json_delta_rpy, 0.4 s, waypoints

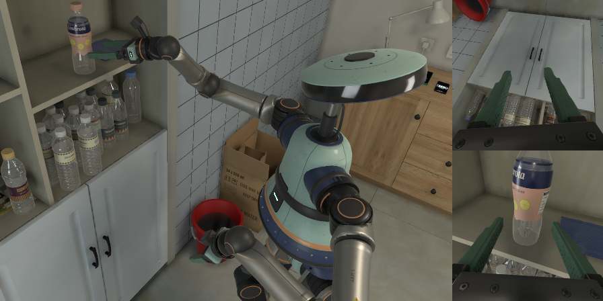R 627 -394 445, 85 -47 -23, -48 -88 0, 78. L 393 131 110, 25 -57 -78, 65 70 -30, 52. Camera 552 810 988, -22 -76 -61, -97 22 9

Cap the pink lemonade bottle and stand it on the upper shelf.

{"right": {"position": {"x": -34.7, "y": 19.1, "z": 2.8}, "rotation": {"roll": 0.1, "pitch": 0.2, "yaw": -0.1}}, "left": {"position": {"x": -0.1, "y": -0.1, "z": 0.0}}}
